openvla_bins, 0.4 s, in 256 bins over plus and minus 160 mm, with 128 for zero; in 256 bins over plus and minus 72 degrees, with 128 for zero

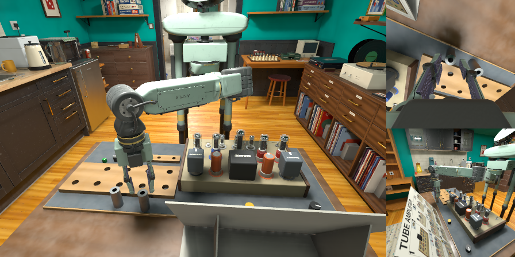R -145 157 568, 2 87 49, -95 17 -26, 40. Base. Camera 514, -2 -88 -48

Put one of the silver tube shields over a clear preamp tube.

128 133 131 128 128 128 84 128 128 128
